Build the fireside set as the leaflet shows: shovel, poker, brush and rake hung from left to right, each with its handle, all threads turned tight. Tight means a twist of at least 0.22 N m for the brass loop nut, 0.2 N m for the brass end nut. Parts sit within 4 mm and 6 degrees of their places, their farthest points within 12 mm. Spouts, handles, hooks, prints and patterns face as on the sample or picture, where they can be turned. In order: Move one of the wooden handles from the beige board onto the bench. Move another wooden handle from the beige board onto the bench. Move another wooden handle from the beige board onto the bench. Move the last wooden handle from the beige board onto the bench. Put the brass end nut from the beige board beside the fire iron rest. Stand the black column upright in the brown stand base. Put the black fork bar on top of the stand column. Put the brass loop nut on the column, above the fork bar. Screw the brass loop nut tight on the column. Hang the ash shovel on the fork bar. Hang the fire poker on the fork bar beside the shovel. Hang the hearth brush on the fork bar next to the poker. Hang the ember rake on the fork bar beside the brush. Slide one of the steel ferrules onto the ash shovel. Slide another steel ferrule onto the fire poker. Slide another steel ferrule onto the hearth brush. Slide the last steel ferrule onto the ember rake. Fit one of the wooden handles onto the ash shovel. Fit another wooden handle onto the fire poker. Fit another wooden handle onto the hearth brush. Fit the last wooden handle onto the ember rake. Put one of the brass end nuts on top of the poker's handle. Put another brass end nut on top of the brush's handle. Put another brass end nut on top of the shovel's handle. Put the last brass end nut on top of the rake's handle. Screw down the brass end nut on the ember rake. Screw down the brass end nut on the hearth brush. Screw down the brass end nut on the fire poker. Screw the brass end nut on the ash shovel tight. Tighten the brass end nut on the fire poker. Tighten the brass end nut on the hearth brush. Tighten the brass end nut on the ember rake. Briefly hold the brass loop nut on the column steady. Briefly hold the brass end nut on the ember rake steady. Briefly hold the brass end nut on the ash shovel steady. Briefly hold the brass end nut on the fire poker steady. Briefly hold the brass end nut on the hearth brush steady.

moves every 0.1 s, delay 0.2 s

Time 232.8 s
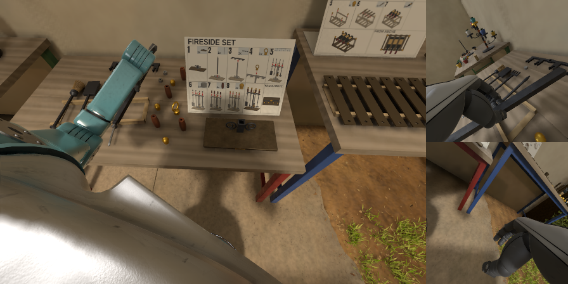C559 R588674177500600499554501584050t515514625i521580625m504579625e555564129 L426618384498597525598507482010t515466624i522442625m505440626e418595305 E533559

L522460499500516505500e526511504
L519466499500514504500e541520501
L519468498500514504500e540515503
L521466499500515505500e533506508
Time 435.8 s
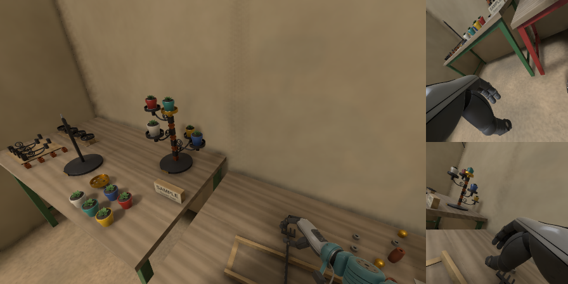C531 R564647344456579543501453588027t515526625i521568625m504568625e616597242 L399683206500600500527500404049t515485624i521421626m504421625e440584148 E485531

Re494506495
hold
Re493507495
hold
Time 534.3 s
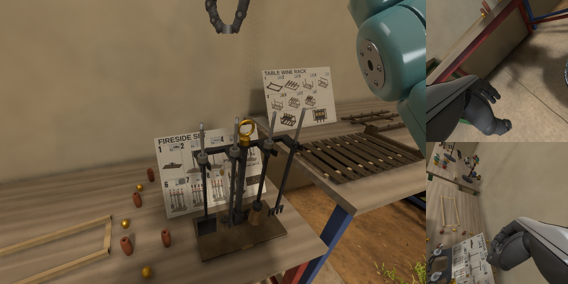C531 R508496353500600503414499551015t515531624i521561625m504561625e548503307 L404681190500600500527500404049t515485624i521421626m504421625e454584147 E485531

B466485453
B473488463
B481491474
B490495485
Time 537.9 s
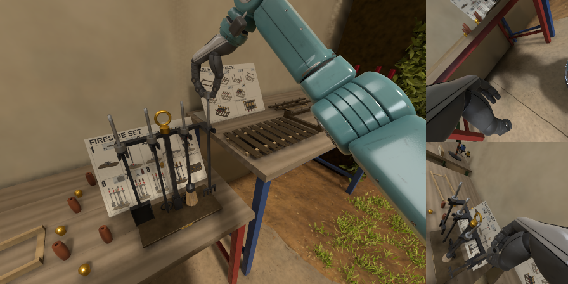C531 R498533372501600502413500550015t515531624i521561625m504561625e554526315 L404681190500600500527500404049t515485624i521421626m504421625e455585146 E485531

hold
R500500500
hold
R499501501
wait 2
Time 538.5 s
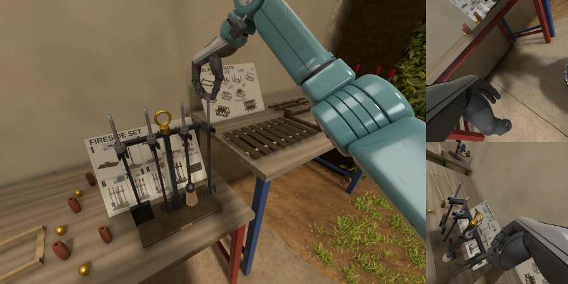C531 R498534372500600502413499550015t515531624i521561625m504561625e554527315 L404681190500600500527500404049t515485624i521421626m504421625e455585146 E485531

hold
R500509500
R500519500
R501528501
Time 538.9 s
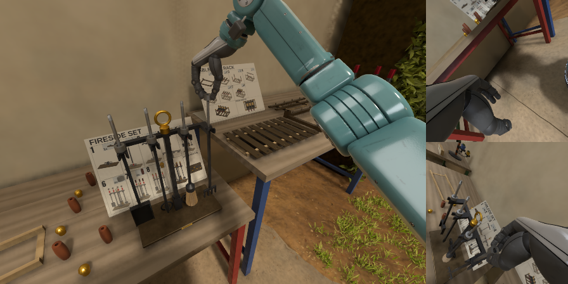C531 R497534372500600502413499550015t515531624i521561625m504561625e554527315 L404681190500600500527500404049t515485624i521421626m504421625e455585146 E485531

R500531501500500501500e515524505
R500531500
R500528500
R500521500
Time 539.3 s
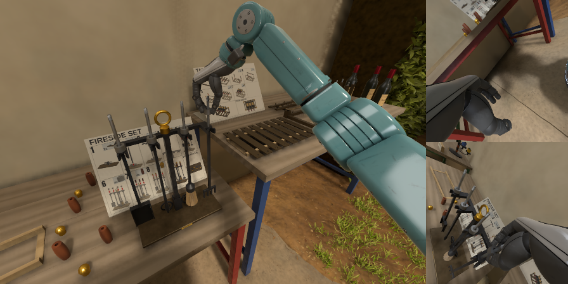C531 R497546372500600502413499550015t515531624i521561625m504561625e558536317 L404681190500600500526500404049t515485624i521421626m504421625e455584146 E485531

R500515501t501506499i500495499m500498500
Rt500502500i500498500m500499500
R500502500t500499500i500501500m500501500
Rm500502500
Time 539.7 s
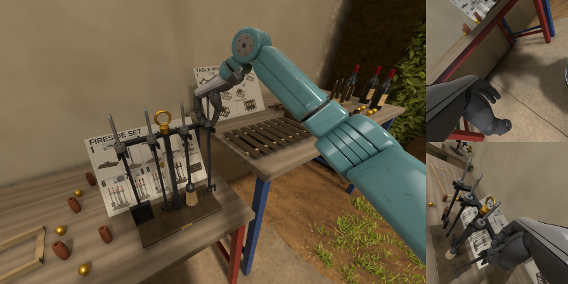C531 R497555372500600502413499550016t515530624i521561625m504561625e562543318 L404681190500600500526500404049t515485624i521421626m504421625e455584146 E485531

Rt500499500i500502500m500502500
Rt500498500i500503500m500503500
Rt500494500i500506500m500506500
Rt500493500i500508500m500508500
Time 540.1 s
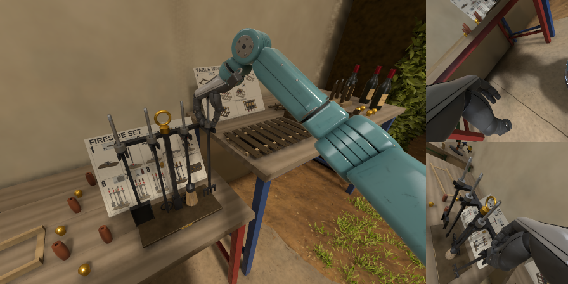C531 R497555372500600502413499550020t515529625i521563625m504563625e562543318 L404681190500600500527500404049t515485624i521421626m504421625e455584146 E485531

hold
Rt501497500m500504500
hold
hold
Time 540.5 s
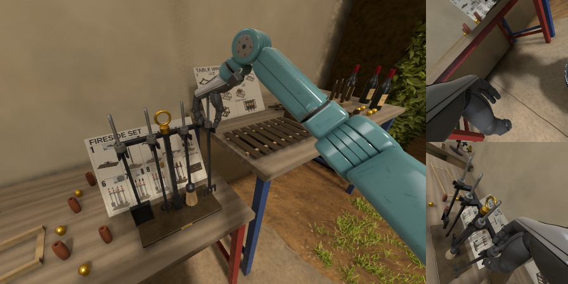C531 R497555372500600502413499550035t515522625i521572625m504571625e562543318 L404681190500600500527500404049t515485624i521421626m504421625e455584146 E485531

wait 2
R500489500
R500477500
R500463499
R500454499
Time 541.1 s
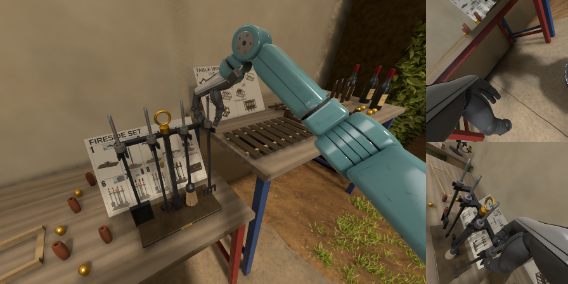C531 R497551372500600502413499550036t515521625i521572625m504572625e561542317 L404681190500600500527500404049t515485624i521421626m504421625e455584146 E485531

R500450499
R499453498t500498500i500502500m500502500
R499463499t500496500i500504500m500504500
R500475500i500504500
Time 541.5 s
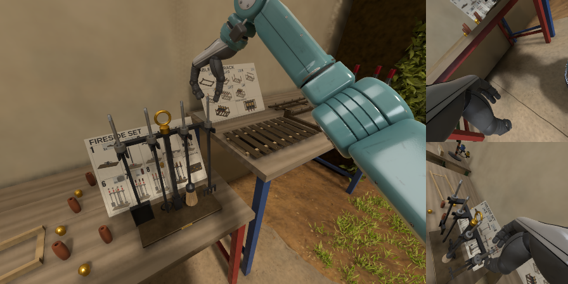C531 R497533372500600502413499550036t515521625i521572625m504572625e555528315 L404681190500600500527500404049t515485624i521421626m504421625e455584146 E485531

R500488500
R500496500
hold
hold
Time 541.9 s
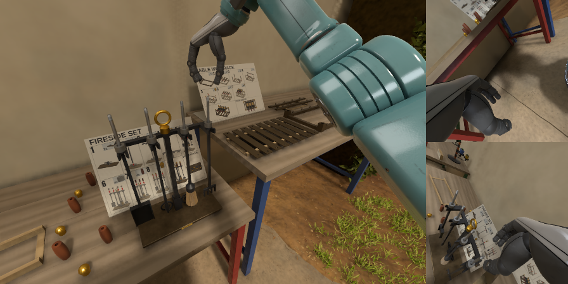C531 R497523371500600502413499550043t515518625i521576626m504576625e548516310 L404681190500600500527500404049t515485624i521421626m504421625e455584146 E485531

B500501501
B499509509
B496522524
B493537539
B491548550
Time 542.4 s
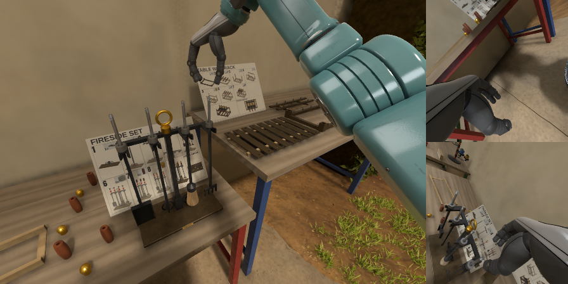C531 R497524372499600502413499550043t515518625i521576626m504576625e547516310 L403680189500600500527500404049t515485624i521421626m504421625e454584146 E485531

B489554556
R500500500 B489554556
B490548550
B493537539
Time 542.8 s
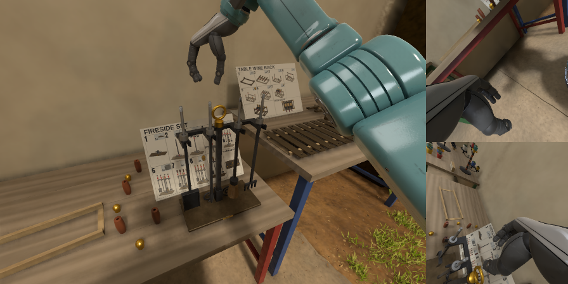C531 R497524371500600502413499550044t515518625i521576626m504576625e548516310 L404681190500600500527500404049t515485624i521421626m504421625e455584146 E485531

B496522524
hold
hold
hold
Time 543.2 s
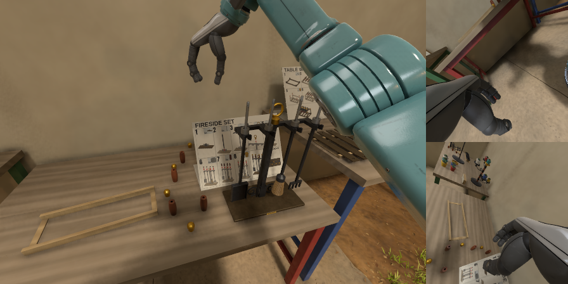C531 R497523372500600502413499550044t515518625i521576626m504576625e548516310 L404681190501600500526500404049t515485624i521421626m504421625e456585146 E485531

hold
hold
hold
R500510500500503500500
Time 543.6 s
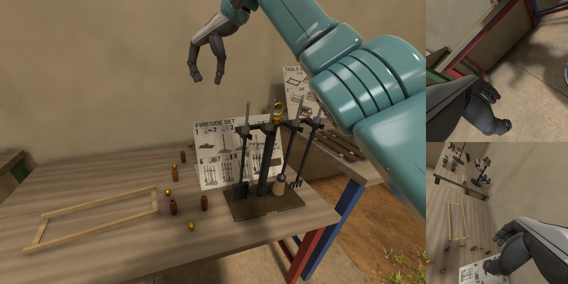C531 R497523372500600502413499550044t515518625i521576626m504576625e548516310 L404681190500600500526500404049t515485624i521421626m504421625e455584146 E485531

R499522500500506500500
R499537500500510500500
R497545498499513500500
R497551497499515500500
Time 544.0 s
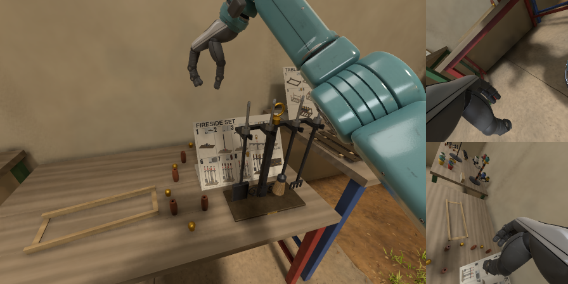C531 R497528372500600502416499554044t515518625i521576626m504576625e552522313 L404681190500600500527500404049t515485624i521421626m504421625e455584146 E485531

R497552498500515501500
R497553498500515501500
R497553498499515500500e514532500
R497552498499515500500
